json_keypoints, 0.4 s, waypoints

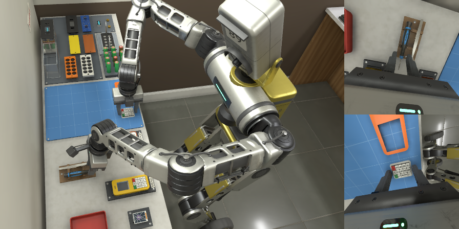R 359 -216 15, 0 0 -100, -100 9 0, 56. L 547 13 45, 26 -2 -97, -9 -100 0, 26. Base. Camera 572 534 1006, -30 -54 -78, -93 34 12
{"right": {"points": [358.4, -216.4, 134.9, 396.6, -219.3, 14.9, 320.6, -212.6, 14.8]}, "left": {"points": [516.2, 15.2, 161.0, 545.4, -10.3, 45.1, 549.4, 35.5, 45.1]}, "base": [0.0, 0.0, 0.000]}

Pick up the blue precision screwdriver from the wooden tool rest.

{"right": {"points": [357.8, -216.3, 135.2, 396.2, -219.2, 15.3, 320.2, -212.4, 15.1]}, "left": {"points": [518.3, 15.0, 154.2, 547.6, -10.6, 38.4, 551.6, 35.3, 38.4]}}
